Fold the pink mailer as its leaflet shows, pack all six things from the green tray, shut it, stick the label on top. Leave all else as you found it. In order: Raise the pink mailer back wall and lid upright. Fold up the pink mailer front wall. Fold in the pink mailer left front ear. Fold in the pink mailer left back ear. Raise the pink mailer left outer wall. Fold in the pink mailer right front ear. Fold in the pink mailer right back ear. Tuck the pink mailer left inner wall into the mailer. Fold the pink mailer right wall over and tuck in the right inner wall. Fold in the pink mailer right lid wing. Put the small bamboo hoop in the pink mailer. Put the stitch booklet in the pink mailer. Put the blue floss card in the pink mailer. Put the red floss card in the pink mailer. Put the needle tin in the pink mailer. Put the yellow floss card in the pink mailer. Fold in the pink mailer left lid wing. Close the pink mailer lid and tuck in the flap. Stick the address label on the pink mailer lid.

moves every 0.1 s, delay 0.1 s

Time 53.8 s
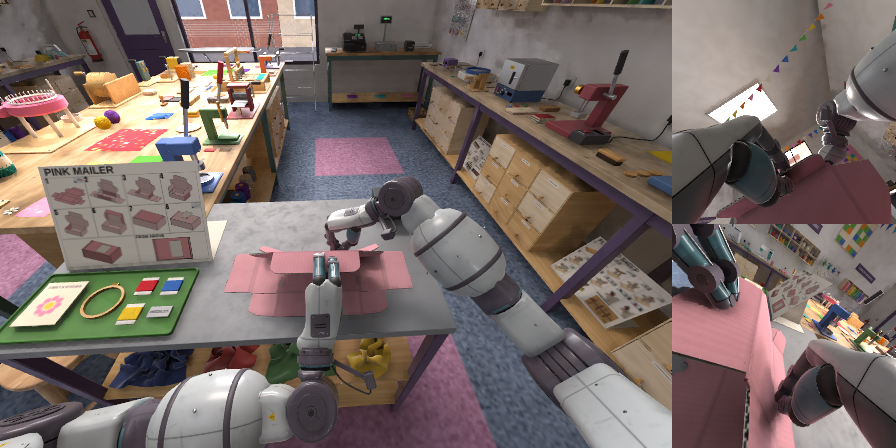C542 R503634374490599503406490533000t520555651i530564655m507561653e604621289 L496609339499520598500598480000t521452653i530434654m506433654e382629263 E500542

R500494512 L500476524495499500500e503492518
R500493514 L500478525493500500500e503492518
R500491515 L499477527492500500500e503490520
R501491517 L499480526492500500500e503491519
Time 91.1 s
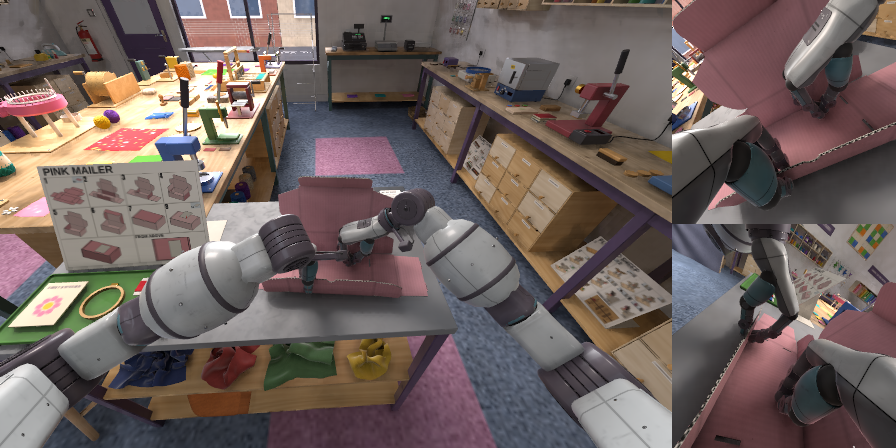C542 R513642371492600502404492528000t520556651i530565655m507561653e610622282 L482640348502598483510483402000t522452651i530434653m506430654e382614285 E500542

hold
Lt503487496
hold
hold
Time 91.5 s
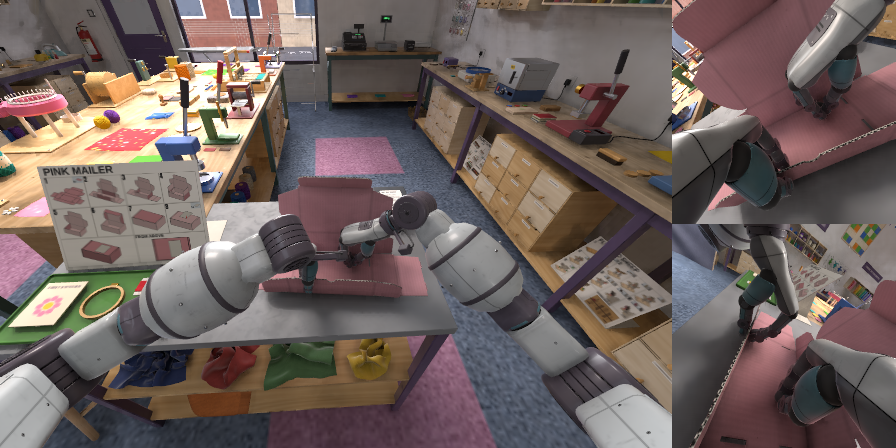C542 R513643370493600502405492531000t520556651i530565655m507561653e611623281 L482640348502598483510483402000t522452652i530434653m506430654e382614285 E500542

R500502500
R500504501
R500507501
R500507500
R500509500
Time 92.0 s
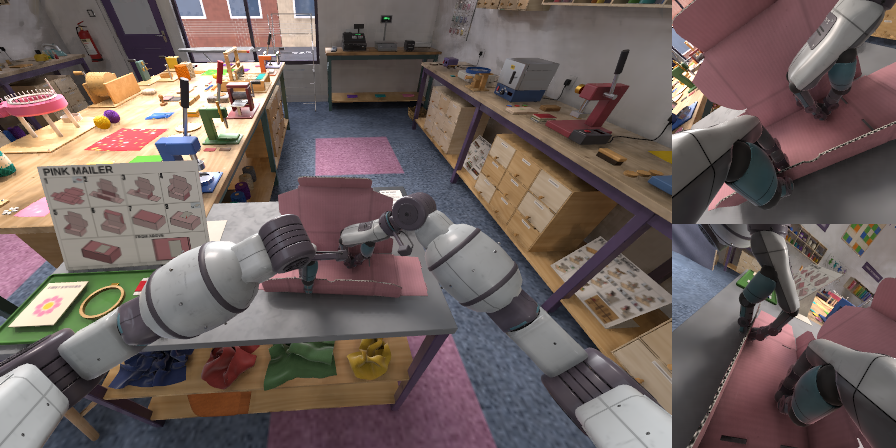C542 R513644371492600502405492531000t520556651i530565655m507561653e611623281 L482640348502598483510483402000t522452652i530434653m506430654e382614285 E500542

R500512500
R500515500 Lt503486495m500506497
R500518500
R501519500
